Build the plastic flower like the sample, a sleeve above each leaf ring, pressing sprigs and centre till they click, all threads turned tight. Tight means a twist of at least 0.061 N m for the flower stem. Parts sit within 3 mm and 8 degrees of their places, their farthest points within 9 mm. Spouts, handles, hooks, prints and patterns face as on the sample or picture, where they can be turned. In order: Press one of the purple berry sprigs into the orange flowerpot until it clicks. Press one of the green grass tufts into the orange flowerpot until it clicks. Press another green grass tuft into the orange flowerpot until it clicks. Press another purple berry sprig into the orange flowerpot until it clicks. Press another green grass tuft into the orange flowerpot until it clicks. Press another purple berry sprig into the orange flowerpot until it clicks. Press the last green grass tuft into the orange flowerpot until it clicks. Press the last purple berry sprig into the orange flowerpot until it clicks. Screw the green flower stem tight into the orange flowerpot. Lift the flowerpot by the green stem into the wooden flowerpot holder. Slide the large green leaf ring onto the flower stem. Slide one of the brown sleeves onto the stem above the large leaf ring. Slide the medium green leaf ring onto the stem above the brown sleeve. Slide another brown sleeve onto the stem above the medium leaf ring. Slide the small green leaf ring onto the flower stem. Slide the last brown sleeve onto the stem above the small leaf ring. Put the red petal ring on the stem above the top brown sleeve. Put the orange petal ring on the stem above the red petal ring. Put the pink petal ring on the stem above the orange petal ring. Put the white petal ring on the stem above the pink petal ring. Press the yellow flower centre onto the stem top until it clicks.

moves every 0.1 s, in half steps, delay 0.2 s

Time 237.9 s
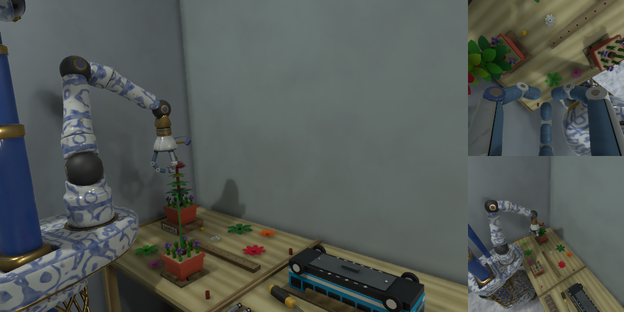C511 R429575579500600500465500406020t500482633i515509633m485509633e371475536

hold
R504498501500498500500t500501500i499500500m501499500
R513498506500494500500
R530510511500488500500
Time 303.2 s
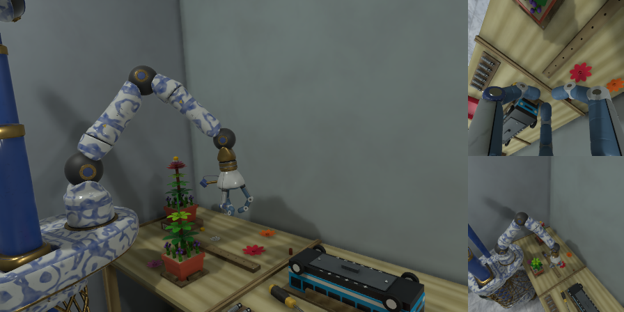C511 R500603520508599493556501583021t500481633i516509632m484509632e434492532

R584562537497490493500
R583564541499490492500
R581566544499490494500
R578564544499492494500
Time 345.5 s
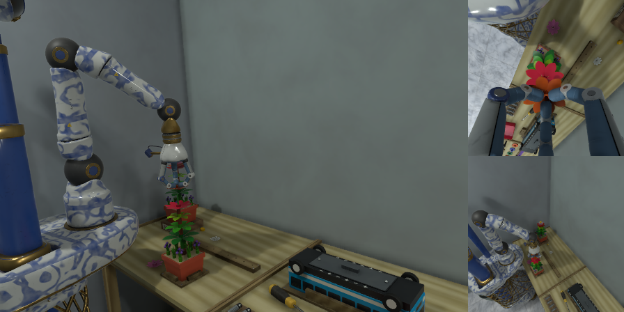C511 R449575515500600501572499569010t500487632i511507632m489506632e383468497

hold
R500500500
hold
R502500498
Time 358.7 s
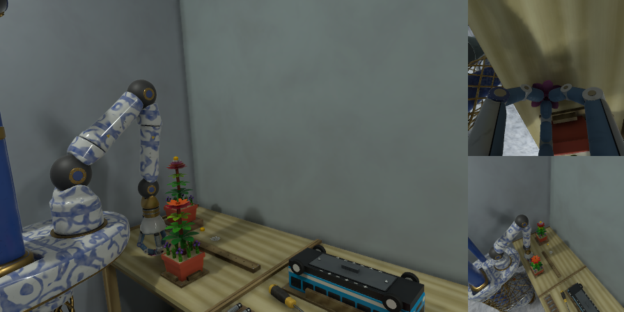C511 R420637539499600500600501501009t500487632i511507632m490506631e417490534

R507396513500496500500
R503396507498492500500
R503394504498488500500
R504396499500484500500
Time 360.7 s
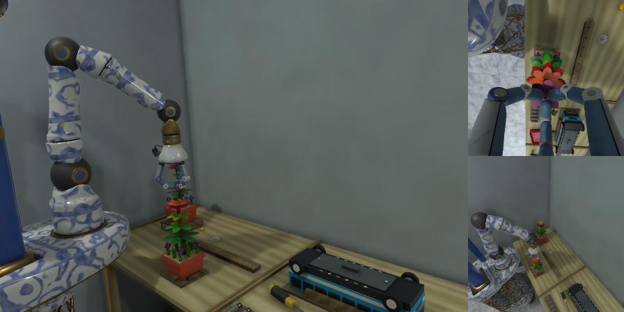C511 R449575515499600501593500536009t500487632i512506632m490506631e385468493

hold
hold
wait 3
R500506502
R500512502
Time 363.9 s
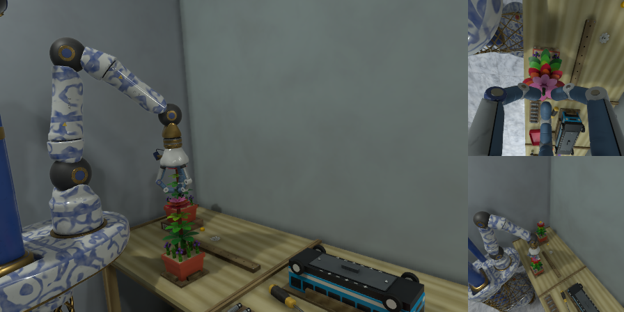C511 R450578519500600499593501536017t500483632i514509632m486508632e388469498

R533538589
R534546593
R534552593
R531556590
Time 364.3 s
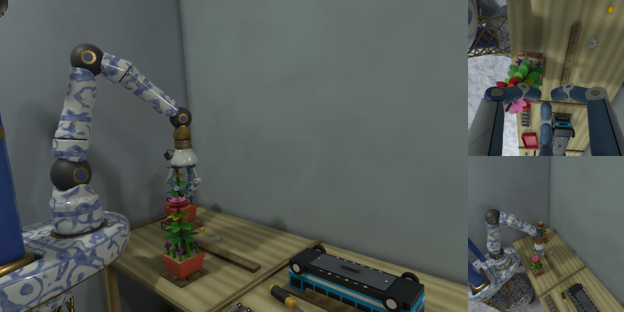C511 R456584537499600499593501536018t500483632i514509632m486509632e399473514

R531562588
R530566586502502498500
R530570582
R527576576
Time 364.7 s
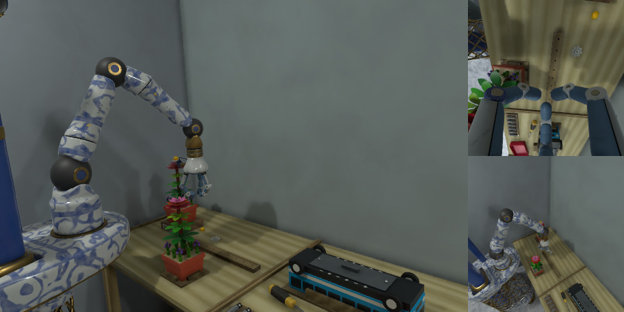C511 R462596556499600499593502536018t500483632i514509632m485509632e409484530

R526584570
R524586565
R521592555
R517596546
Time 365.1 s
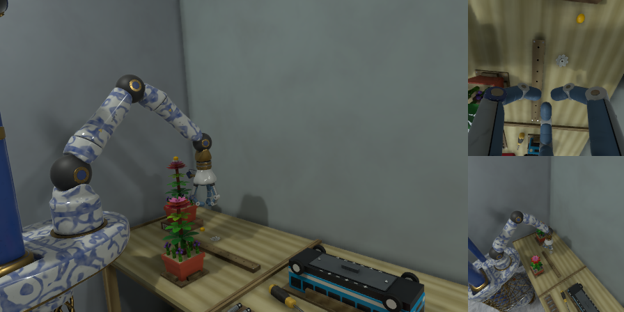C511 R468615574499600499594501535018t500483632i514509632m485509632e417499543

R514594532
R508586521
R504566511
R501546504
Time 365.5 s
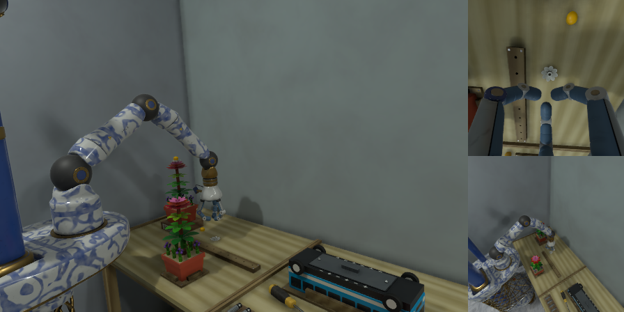C511 R471633581499600499594501535018t500483632i514509632m485509632e424514551

R500526500
R502512500
R502504500
R500500500
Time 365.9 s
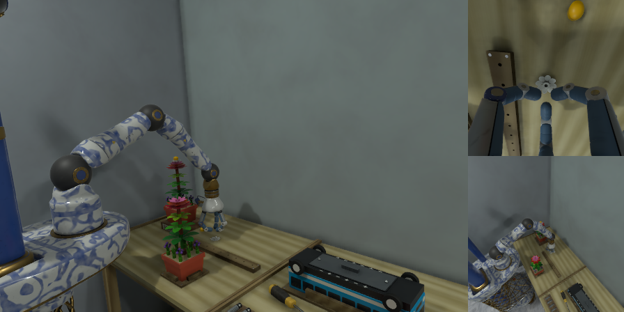C511 R471642582499600499594501535018t500483632i514509632m485509632e426519552

hold
hold
hold
R500512498
R500526498
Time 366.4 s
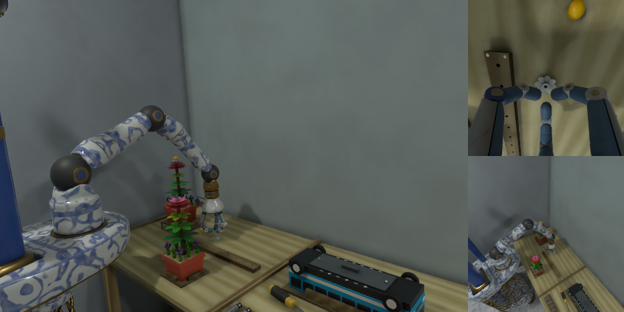C511 R471642582500600500594500535018t500483632i514509632m485509632e426519552

R500536498
R500536498
R500526500502500500500
R500514500t500502500i498499500m502499500
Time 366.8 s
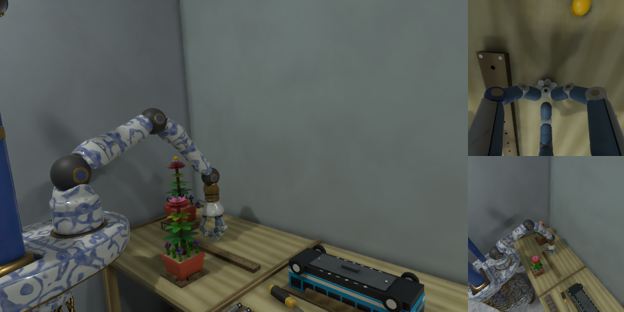C511 R471648582499600500594501535018t500483632i514509632m485509632e427524553

R500506500t500505500i496498500m504497500
R500504500
Rt500504500i499499500m504497500
Rt500501499i499499499m502499499
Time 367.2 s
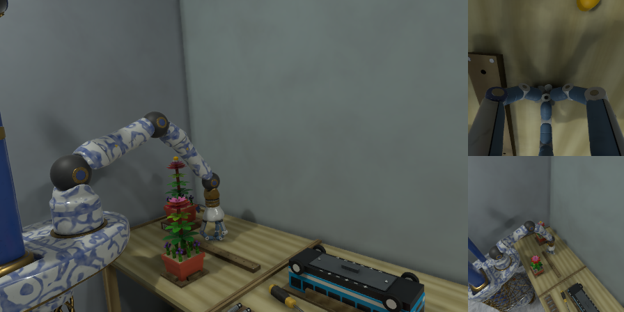C511 R471651582500600500594500535013t500486632i512508632m488507632e428525553

Rt500502498i496497498m504498497
hold
R500500500t500503498m504498497
R500492500
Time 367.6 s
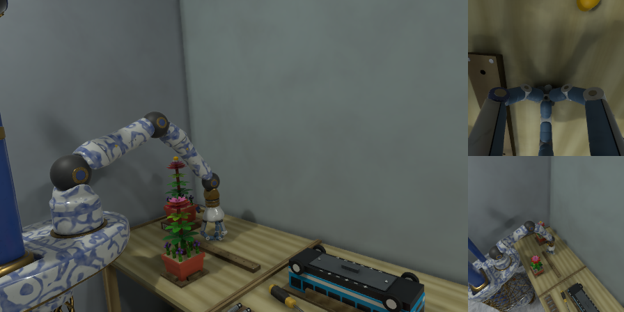C511 R471651582500600501594500535010t500487632i511507632m489506632e428525553

R500478498
R499456496
R497434493
R493418485
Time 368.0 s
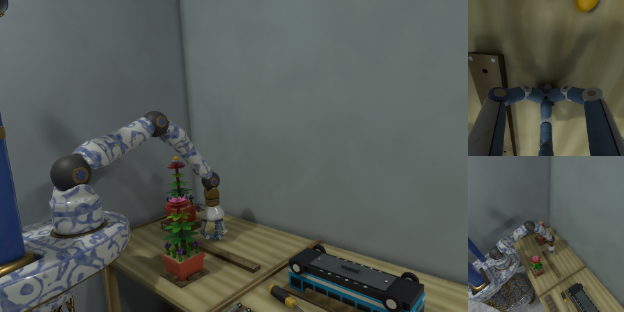C511 R471647582500600501594500535010t500487632i511507632m489506632e427521552

R491408475
R489404463498498502500
R485404454
R482408446498498500500
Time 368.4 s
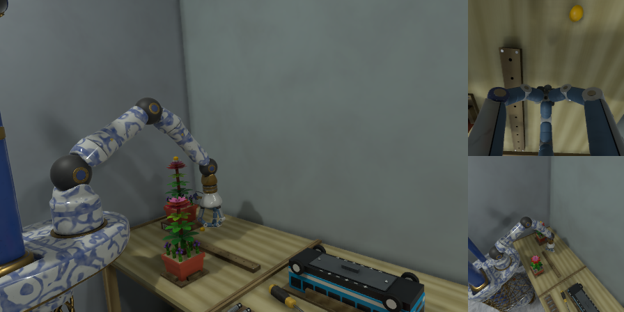C511 R469630578500600501594500535010t500487632i511507632m489506632e422506546

R479412441
R478418437498498502500
R477420431498496502500
R476424427
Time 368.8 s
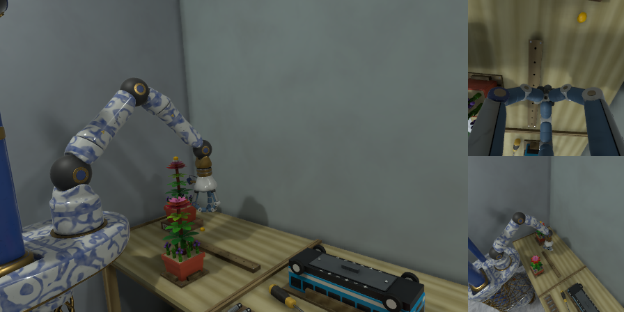C511 R466611566500600501593500537010t500487632i511507632m489506632e414490535

R473426424498496500500
R473430424498496502500
R473432420498496502500
R470438416498496502500i496497497m503497498
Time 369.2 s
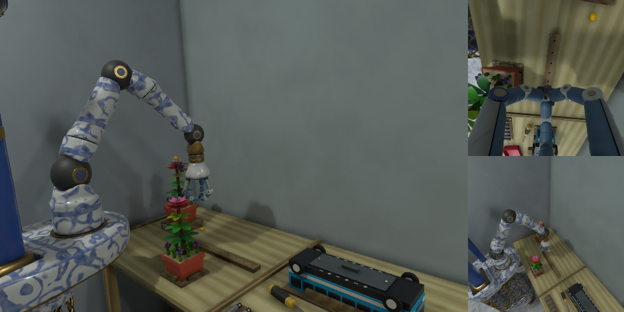C511 R460595551500600501592500540010t500487632i511507632m489506632e404477520

R470440414
R470444414498496500500
R472450416498496500500
R475462423498496502500t500504498i495497497m505497497
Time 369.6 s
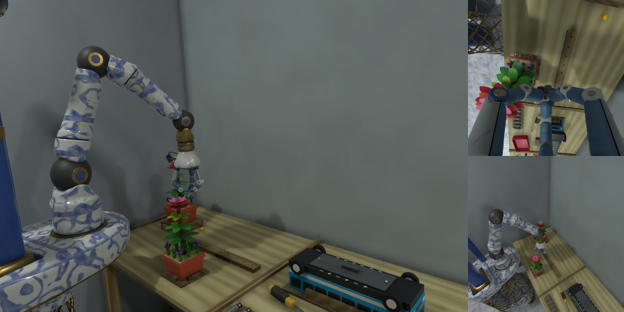C511 R454581533500600501591500542010t500487632i511506632m489506632e393470504

R477474433t500505497i495497496m506496496
R483490450498498500500i494496496
R490502469498498500500t500506497i493496495m508495495
R497506486
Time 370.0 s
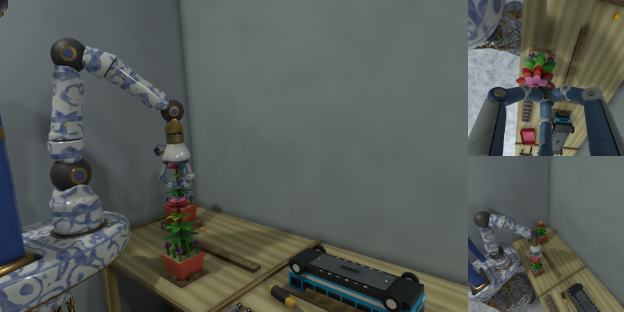C511 R449574518500600501590500544010t500487632i511506632m489506632e384468493

R501506496t500507496i492495494m509495493
hold
Rt500508495i490494493m511494492
hold
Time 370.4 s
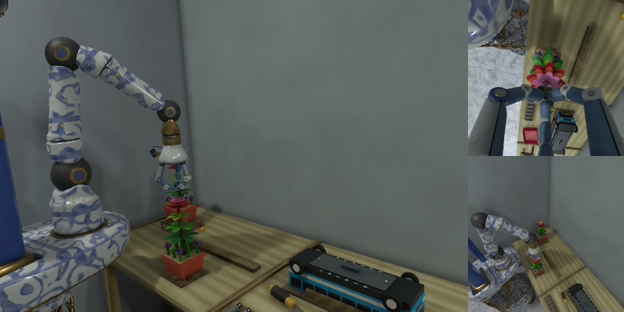C511 R448575515499600500589500545010t500487633i511506632m489506633e385468493

R502500500t500509494i489494492m512493491
Rt500509493i488493491m512493490
Rt500510493i488493490m513492489
hold
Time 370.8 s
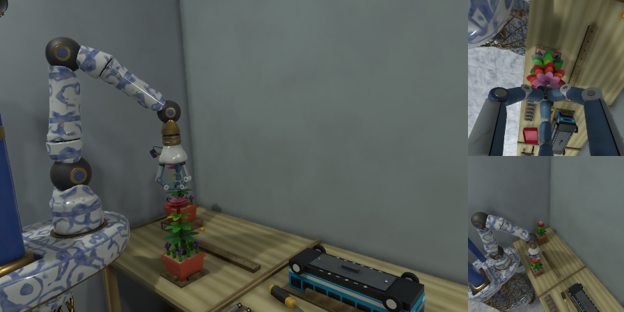C511 R449575515499600500589501545009t500487633i511506632m489506633e385468493

hold
R502506500513496502500
R502512500521490502500
R502514500516492501500
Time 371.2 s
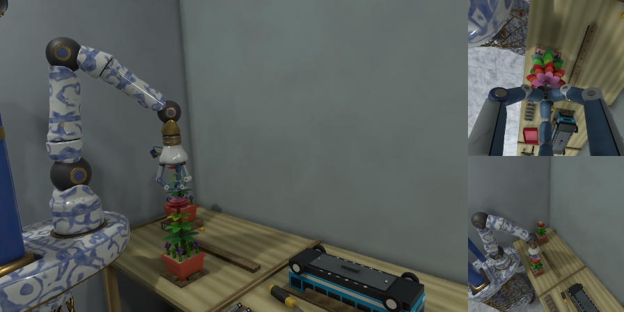C511 R449576515499600501589500545009t500487633i511506632m489506633e385468493

R500512500
R500510500
R502508500
hold
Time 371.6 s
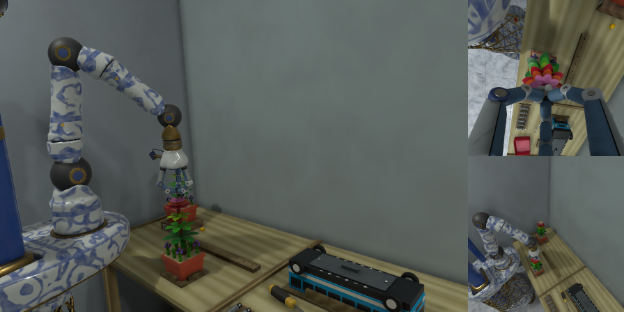C511 R449578515498599511587497549009t500487633i511506632m489506633e387468494

R500502500
hold
hold
R500506500i488494492m513493490
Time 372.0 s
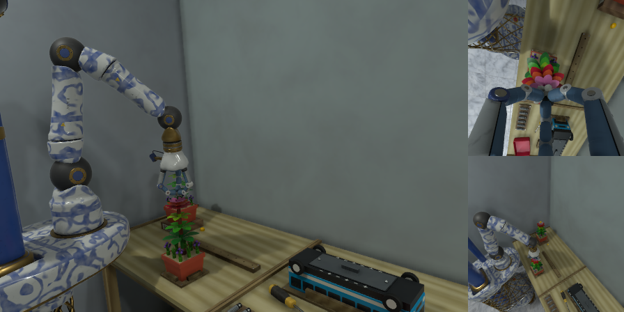C511 R449579515498599511587497549009t500487633i511506632m489506633e387468494

R500514500t500506496i492496495m509495494
R500516500t500502498i497498498m503498498
R500512500t500499500i501500500m499500500
R500506500t500498500i501501500m499501500
Rt500498500i502501500m498501500
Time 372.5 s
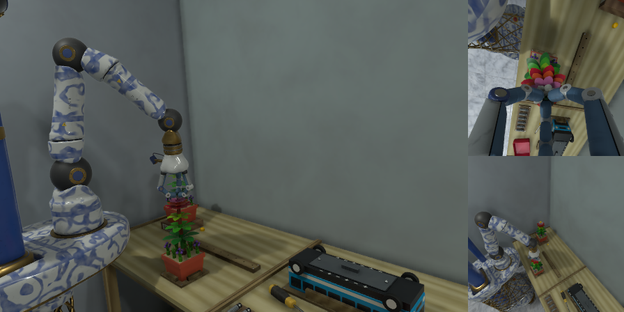C511 R449582515498599511587497549010t500487633i511506632m489506633e389468496

Rt500497500i503502500m497501500
Rt500496500i504502500m496502500
Ri502501500
Ri501501500
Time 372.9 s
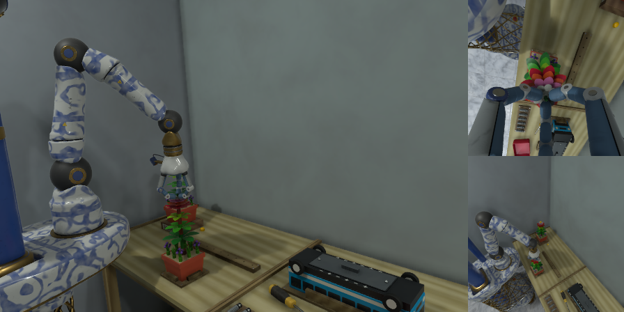C511 R449582515498599511587497549016t500484632i514508632m486507633e389468496

R500494500t500496500i504502500m496503500
R500484500t500496500
R498470502i504502501
R499458506500496500500
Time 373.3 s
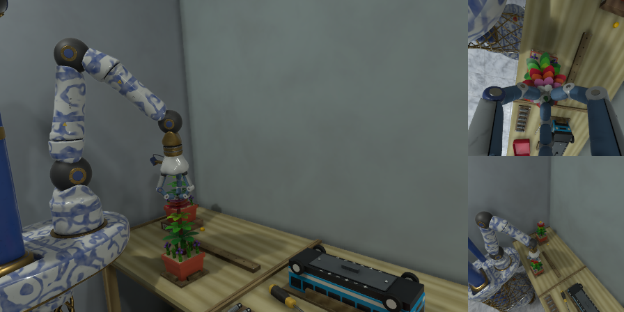C511 R449582515498599511587497549023t500480632i516509632m483509632e388468495

R501458518500490498500
R504470534502482498500
R505488548502474500500
R506504556502466500500
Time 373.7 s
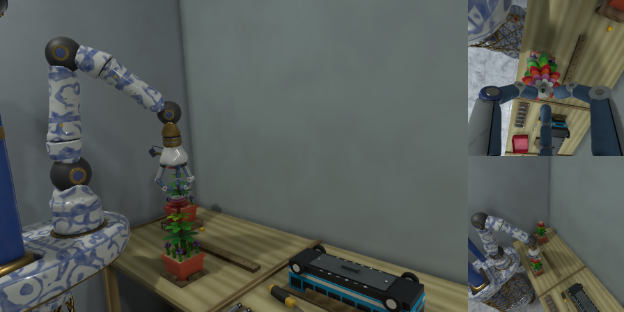C511 R449574518499599511585496553028t500478632i519511633m481511633e384468492

R508518562502464498500
R506528566504462497500
R506534566504462497500
R507538568503462495500
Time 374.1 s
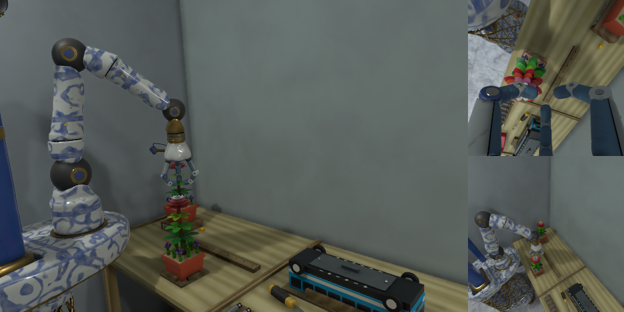C511 R450575530497599511569494572028t500478632i519511633m481511633e390469500

R508540566503462495500
R506544566504460497500
R507546568504462497500
R506546566506462497500
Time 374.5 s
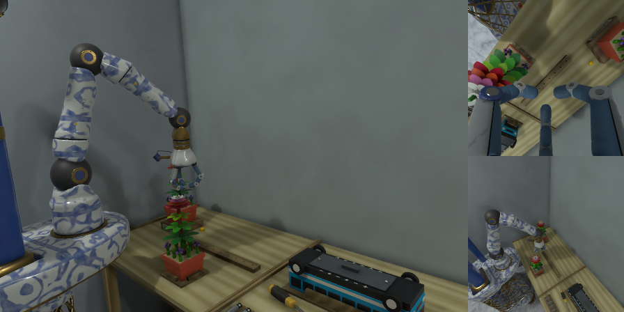C511 R451584544495599512545492589028t500478632i519511633m481511633e398472511

R506548566506462497500
R508550566503462495500
R509554568503462495500
R507554568504462497500e534540553
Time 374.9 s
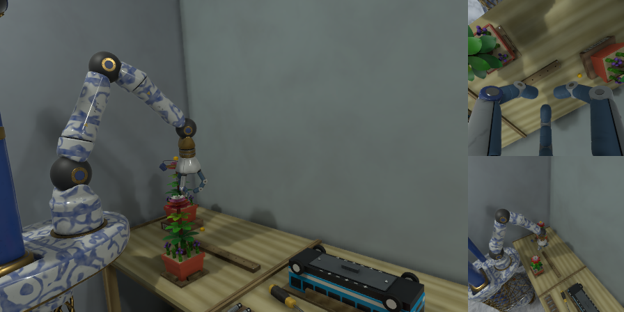C511 R452594559493599512519489598028t500478632i519511633m481511633e406478521

R506554566504462497500
R506556566506460497500
R508558566505460495500
R508558566503462495500
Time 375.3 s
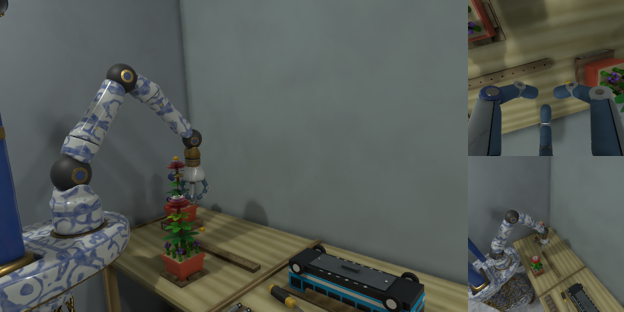C511 R454606574492599512490487599028t500478632i519511633m481511633e414488532

R505560568504462497500
R505562568504462497500
R508564566503462495500
R507568568503462495500
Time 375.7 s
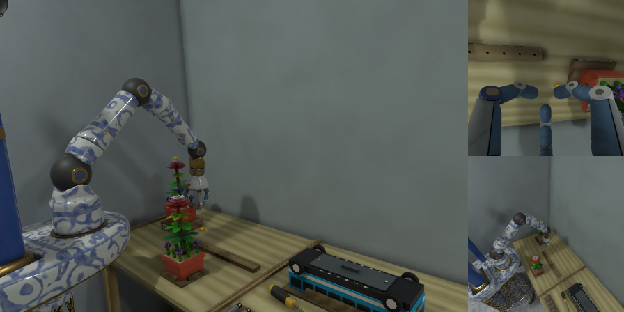C511 R455620590489599511458485590028t500478632i519511633m481511633e421501542

R506568566506464497500
R505564558506468497500
R503556546504474497500
R500546533502484498500
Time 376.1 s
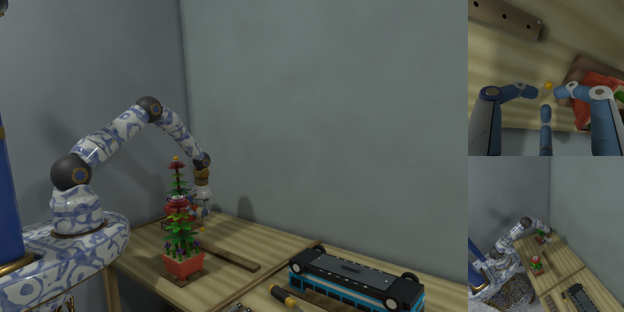C511 R456633602488599511438484577028t500478632i519511633m481511633e427517550

R499530516502492498500
R499516506
hold
hold
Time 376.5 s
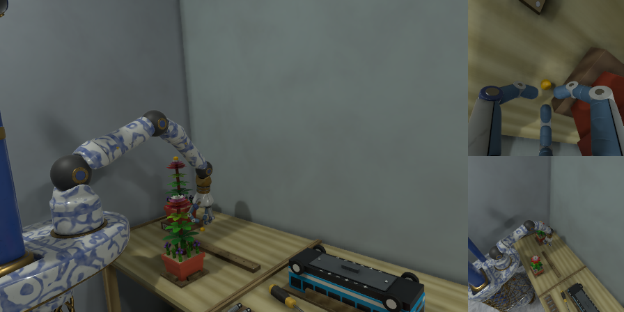C511 R456642608488599510430484570028t500478632i519511633m481511633e428525554

hold
hold
hold
R498512500
R496524503
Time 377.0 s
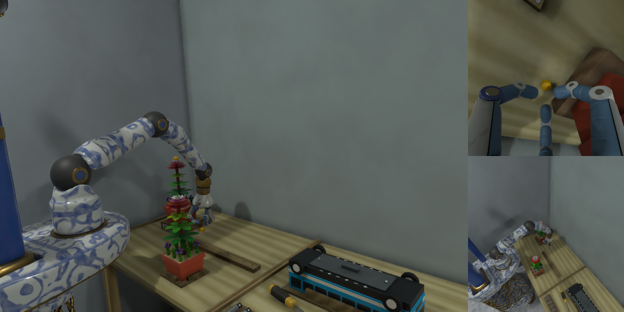C511 R456642608489599511430484570028t500478632i519511633m481511633e428525554

R497532505
R496532503
R498522502
R498512502t500503500i497499500m503499500
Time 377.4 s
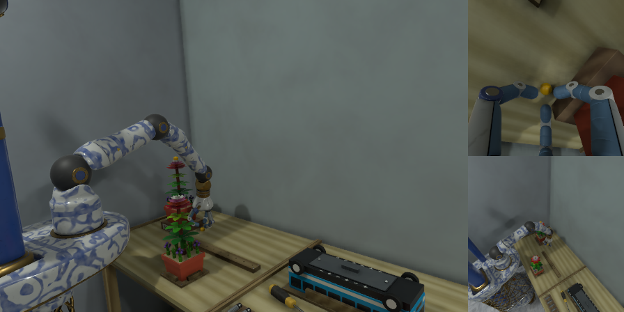C511 R455647609489599511430484570028t500478632i519511633m481511633e428529555

R500506500t500505500i495498500m504498500
R500504500t500505500m504498500
R500502500t500504500i496497500m504497500
Rt500503500i496497500m504498500
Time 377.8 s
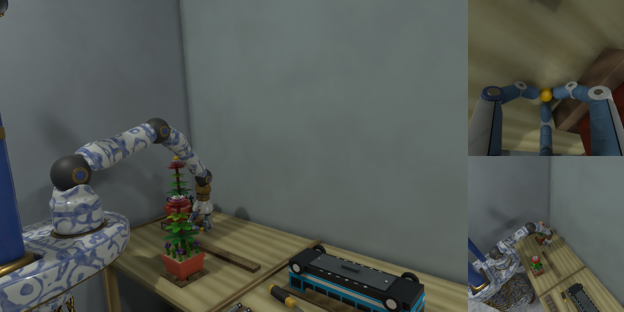C511 R455650609489599511430484570022t500481632i516509633m483510633e428531555

Rt500499500i500499500m504498500
Rm502499500
Rt500502498i495497497m504498497
Rt500506496i491495494m507496494
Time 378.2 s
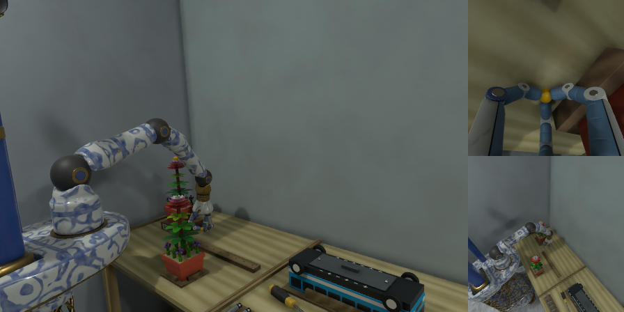C511 R455650609489599511430484570016t500483633i514508633m487508633e428531555

R500498498t500506497
R502490498
R503480495
R501464484e494464491
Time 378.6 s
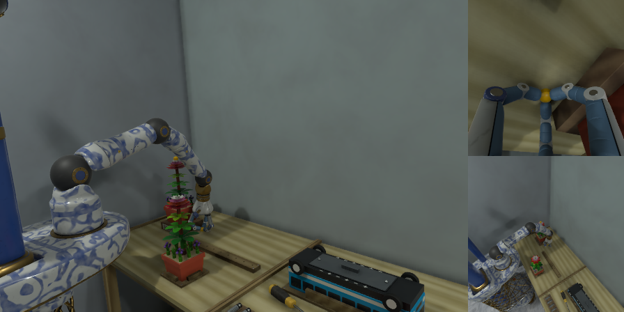C511 R455650609489599511430484570015t500483632i513508633m487507632e428530555

R500448469e494444481
R499436449e496426468
R498428435t500506497i491495494m508496495e496418456
R494426426t500507496i490494493m509495494e492416449
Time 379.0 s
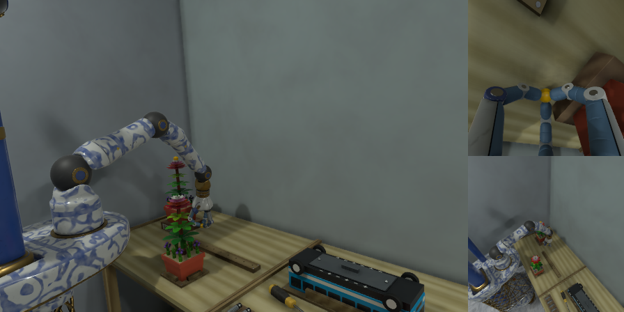C511 R455641604489599511430484570015t500483632i513508633m487507632e428519551

R493424420t500508495i489494492m510495493e489416443
R493424418e485420440
R495426418e480426439
R492426416i489493492e474430436
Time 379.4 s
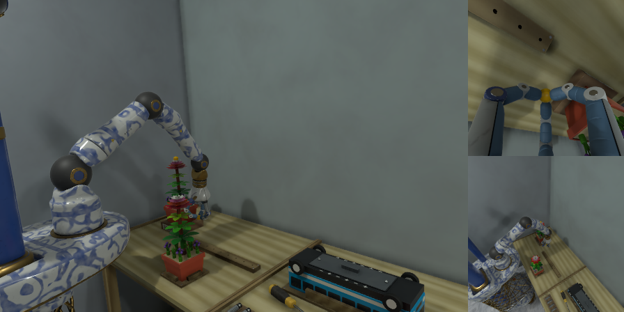C511 R454624586489599512430484570015t500484632i513508633m487507632e425501539

R492426416498500502500e470434437
R492426414
R494428414
R494430414
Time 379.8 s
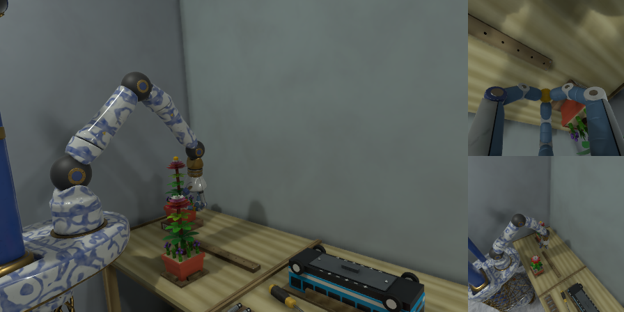C511 R453610571489599512430484570015t500484632i513508633m487507632e419486525

R492430414
R492430414
R494432414
R494432412
